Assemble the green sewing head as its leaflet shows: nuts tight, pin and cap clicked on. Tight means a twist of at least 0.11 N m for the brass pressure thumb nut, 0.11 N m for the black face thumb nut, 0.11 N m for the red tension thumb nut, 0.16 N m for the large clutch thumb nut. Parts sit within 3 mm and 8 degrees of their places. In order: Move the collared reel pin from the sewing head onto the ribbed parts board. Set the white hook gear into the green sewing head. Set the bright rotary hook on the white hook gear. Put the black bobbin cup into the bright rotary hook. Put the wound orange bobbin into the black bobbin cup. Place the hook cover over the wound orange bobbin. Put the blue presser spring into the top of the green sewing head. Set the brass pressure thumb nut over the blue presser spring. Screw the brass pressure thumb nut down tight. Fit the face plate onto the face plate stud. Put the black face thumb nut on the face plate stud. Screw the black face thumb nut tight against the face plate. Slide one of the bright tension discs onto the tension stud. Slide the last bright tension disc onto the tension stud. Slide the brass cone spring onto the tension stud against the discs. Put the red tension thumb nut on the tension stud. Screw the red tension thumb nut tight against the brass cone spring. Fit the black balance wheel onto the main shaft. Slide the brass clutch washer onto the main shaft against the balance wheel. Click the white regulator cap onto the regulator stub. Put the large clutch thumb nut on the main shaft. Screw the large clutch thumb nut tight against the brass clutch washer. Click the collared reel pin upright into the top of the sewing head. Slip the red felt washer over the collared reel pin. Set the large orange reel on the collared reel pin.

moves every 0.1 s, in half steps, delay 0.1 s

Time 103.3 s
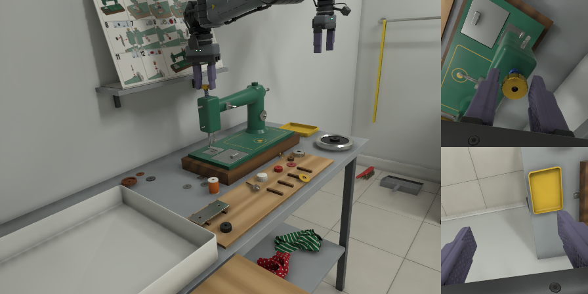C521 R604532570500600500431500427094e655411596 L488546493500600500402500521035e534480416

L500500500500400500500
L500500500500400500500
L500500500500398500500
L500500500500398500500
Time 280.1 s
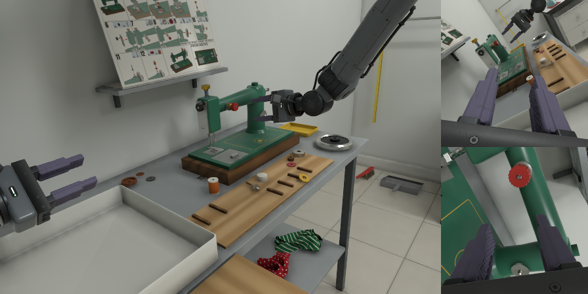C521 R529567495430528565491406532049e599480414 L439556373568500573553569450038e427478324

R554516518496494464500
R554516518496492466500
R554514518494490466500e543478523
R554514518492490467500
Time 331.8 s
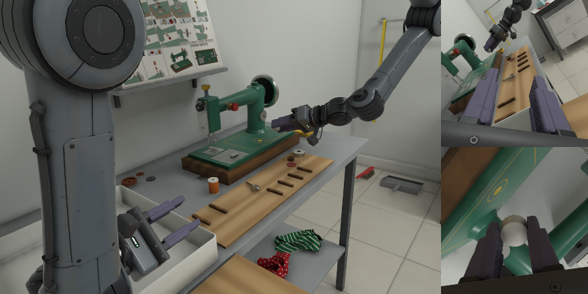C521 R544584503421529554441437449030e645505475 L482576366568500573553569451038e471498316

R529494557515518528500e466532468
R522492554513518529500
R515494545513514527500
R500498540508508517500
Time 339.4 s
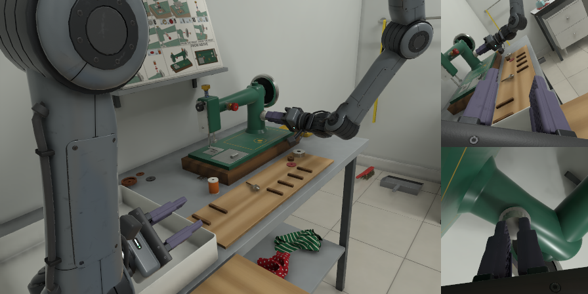C521 R541582529427499568452430448013e626517468 L483576365568500573553569451038e471498316

R504500496
hold
hold
hold
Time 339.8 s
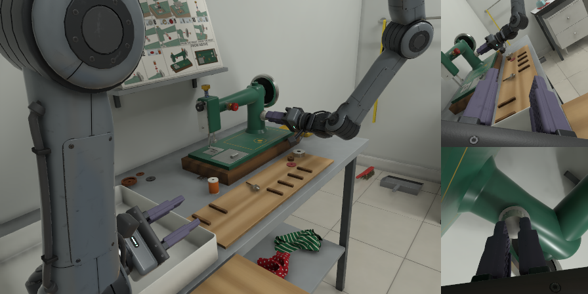C521 R542582528427499568452430448029e627517468 L482576365568500573553569451038e471498316

hold
R498502502
R489502511
R480500518
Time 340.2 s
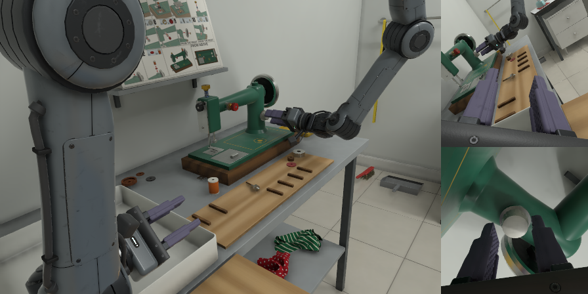C521 R542583528427500568452430448040e627517467 L482576365568500573553569451038e471498316

R483498514
hold
hold
R502502500500500500460
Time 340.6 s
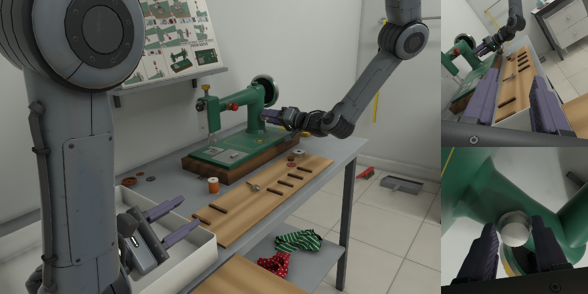C521 R539582531427499568452430448040e625517468 L482576365568500573553569451038e471498316

hold
hold
hold
hold
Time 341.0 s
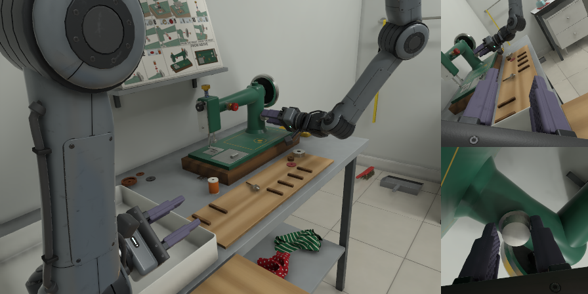C521 R539582531427499568452430448030e624517468 L482576365568500573553569451038e471498316

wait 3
R502500500
R502500498e501498508
R504500498
R506500495
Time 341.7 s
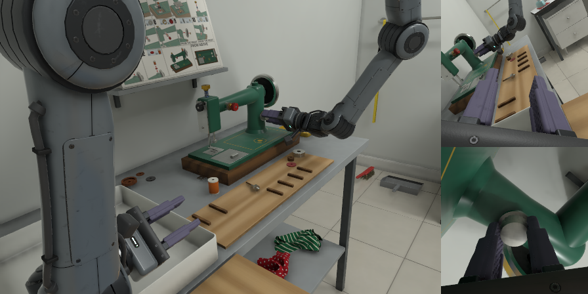C521 R539582531427499568452430448030e624517469 L482576366568500573553569451038e471498316

hold
hold
R502500498
R500500500500502498514
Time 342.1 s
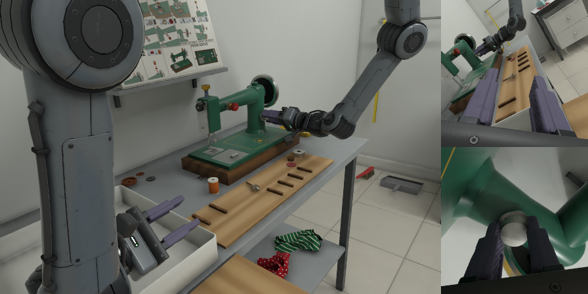C521 R539582531427499568452430448030e624517469 L482576366568500573553569451038e471498316

hold
R500500500500500500500
hold
hold
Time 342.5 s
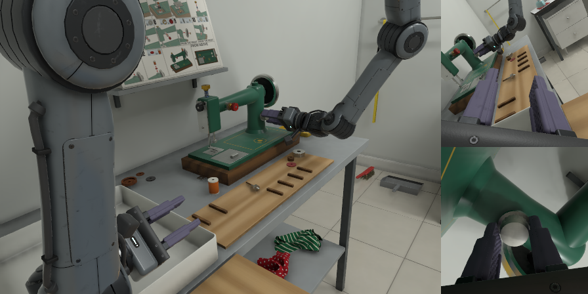C521 R539582531427500568452430448044e624517469 L482576366568500573553569451038e471498316

hold
R502500498
R520500480
R536502464500500498512
R531504468501500492500
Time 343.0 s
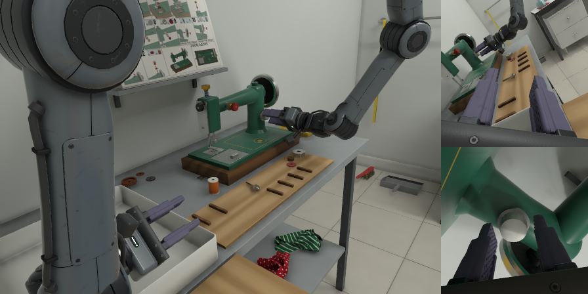C521 R543583526427500568451430448044e628516468 L482576366568500573553569451038e471498316

R512502485502500484500
R504502496502500482500
R504504496500498480500
R507506489499498472500
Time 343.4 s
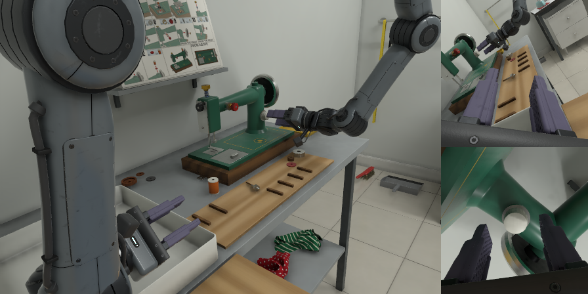C521 R545583524427509568442438447056e634513471 L482576366568500573553569451038e471498316

R509506487500496466500
R508506485502494464500
R508506485502492462500
R508506483500492464500
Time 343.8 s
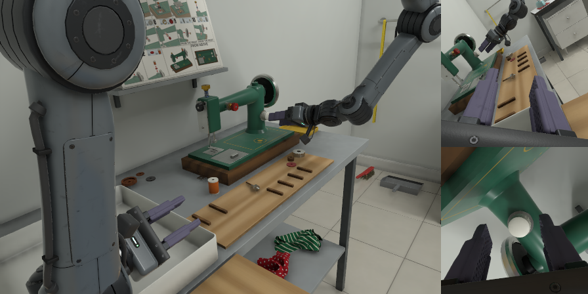C521 R547585521430529566429456444056e642506477 L482576365568500573553569451038e471498316

R508506483498492464500
R508506483498490464500e516470536
R510506485500488464500
R510506485500486466500
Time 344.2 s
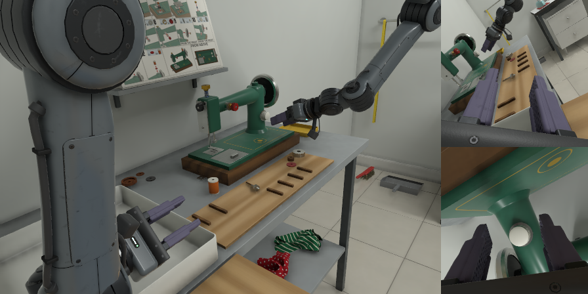C521 R549586517435546561425474440056e645501483 L482576365568500573553569451038e471498316

R510506483498486466500
R510506483496486466500
R510506483496484466500
R510506483496482466500
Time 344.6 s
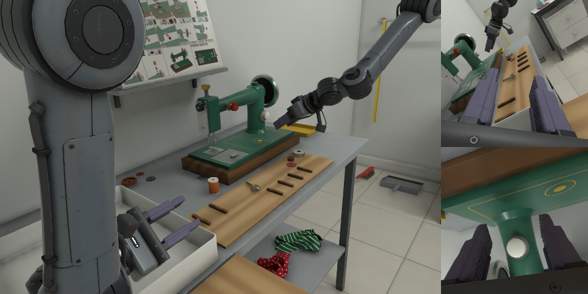C521 R552587513445565552428495430056e648494490 L482576366568500573553569451038e471498316

R510506483494482468500
R510506483494482468500
R510506483494480468500
R510506483493478471500
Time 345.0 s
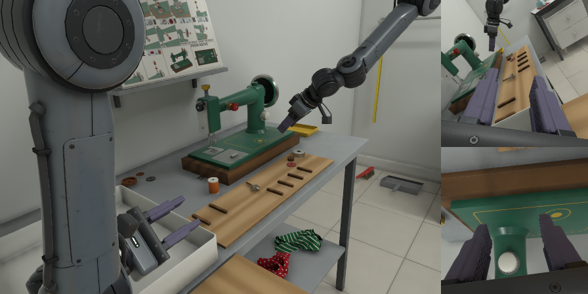C521 R554589509456579542440509421056e648490496 L482576365568500573553569451038e471498316

R510508483491478471500
R510508483491478471500
R512508481491478473500
R512506481489476473500
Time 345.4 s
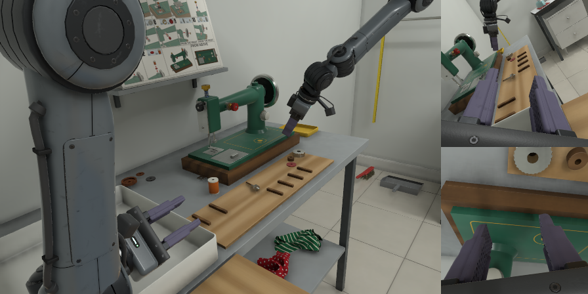C521 R556590505468590531457515411056e646487500 L482576366568500573553569451038e471498316

R512506481487476473500
R512506481487474473500
R512508481487474475500
R510506483485474475500
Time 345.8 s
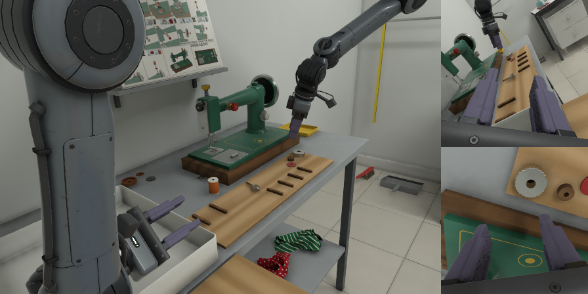C521 R559592501482597517478513403056e642488502 L482576366568500573553569451038e471498316

R510506485485476475500
R507504489488480481500e465514512
R507506491488484485500
R507504493489486487500
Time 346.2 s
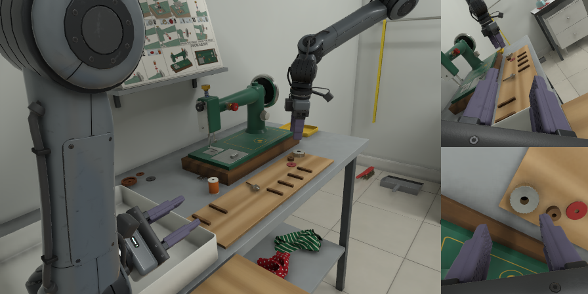C521 R561593499494600506495506400056e634492504 L482576366568500573553569451038e471498316

R505506491491486489500
R505522487493490493500
R507538487496494496500
R505528489
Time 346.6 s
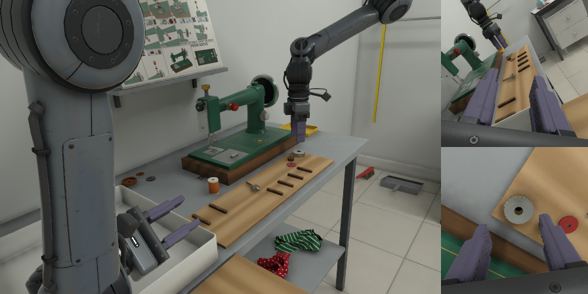C521 R562597496500600500504500400056e631495504 L482576366568500573553569451038e471498316

hold
hold
hold
R500508500500488500500
